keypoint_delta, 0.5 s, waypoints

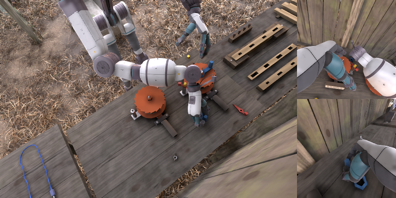R 195 884 322, 48 83 -29, -51 -1 -86, 14, tips 25 34 133, 26 81 135, 9 54 93. L 134 698 638, -46 66 -59, -79 0 61, 119, tips 21 14 152, 30 -130 154, 6 -130 154. Base. Camera 910, -10 88 46, 99 11 0

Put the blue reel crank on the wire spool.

R498500499498499494507499507t500503500i501492500m500500500 L499500500501500500500499499t500500500i500500500m500500500 B500500500
